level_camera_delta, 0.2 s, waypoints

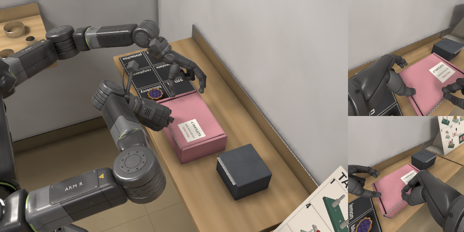R -15 884 825, 32 75 58, 86 3 -51, 0, tips 14 38 123, 19 48 125, 6 44 68, -10 41 61, -21 40 55. L 47 880 921, 13 85 -51, -99 7 -14, 76, tips 15 -1 125, 24 -93 125, 6 -92 125, -10 -40 66, -22 -40 60. Base. Camera 985, 0 74 68, 100 -1 0

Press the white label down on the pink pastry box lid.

R520501497494482503500t501503499i500502500m500500500r500500500l500500500 L491502487489485495500t500500500i500500500m500500500r500501499l500500500 B500500500
